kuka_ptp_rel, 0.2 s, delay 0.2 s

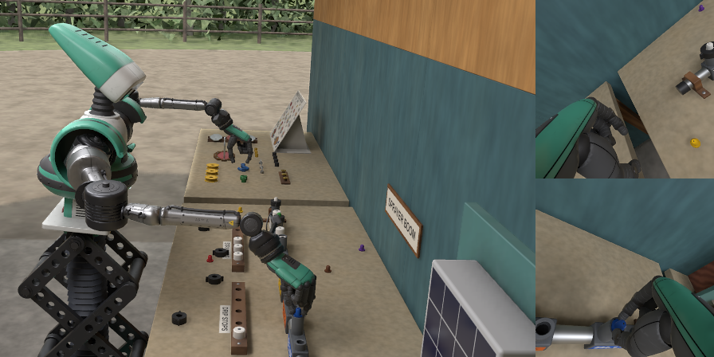R joints 68 74 -63 71 68 -51 26, 571 -583 959, 5 0 -100, 91 -42 5, 4, tips 15 33 124, 16 59 126, 7 45 64, -10 42 58, -22 41 53. L joints 74 100 -67 114 84 -54 17, 448 447 1029, 1 0 -100, -100 1 -1, 23, tips 15 -20 124, 15 -73 125, 7 -43 74, -10 -40 66, -21 -39 60. Torso joints 279. Base. Camera 408 -1854 1632, 6 96 -28, 100 -5 4

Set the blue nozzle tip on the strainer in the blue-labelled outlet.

R: PTP_REL {A1 0.74, A2 0.65, A3 0.57, A4 1.01, A5 0.05, A6 -1.46, A7 -0.03}
R: GRIP(13.6)
R: SET_thumb({thumb_x -0.2, thumb_y -7.0, thumb_z 0.0})
R: SET_index({index_x -1.0, index_y 7.9, index_z -0.5})
R: SET_middle({middle_x 0.1, middle_y 1.1, middle_z 2.5})
R: SET_ring({ring_x 0.2, ring_y -1.7, ring_z 2.7})
R: SET_little({little_x 0.2, little_y -1.0, little_z 2.1})
L: GRIP(23.0)
